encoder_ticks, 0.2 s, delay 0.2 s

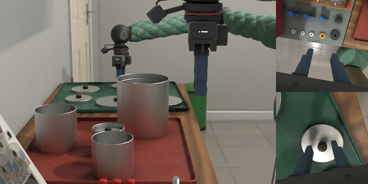R joints 98 70 -103 97 -88 84 -143, 756 -540 35, 0 0 -100, -17 -99 0, 39. L joints 43 113 -29 120 112 -95 17, 451 635 287, 0 0 -100, 1 -100 0, 38. Torso joints 486. Base. Camera 486 1470 479, 9 -97 -24, -100 -9 0
3157,2840,881,3157,1043,3001,423,39,2540,3334,1713,3412,3328,970,2245,38,486,0,0,2048

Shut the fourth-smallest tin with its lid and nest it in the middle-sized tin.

3151,2839,880,3157,1040,2994,425,39,2540,3335,1712,3412,3328,970,2245,38,486,0,0,2048
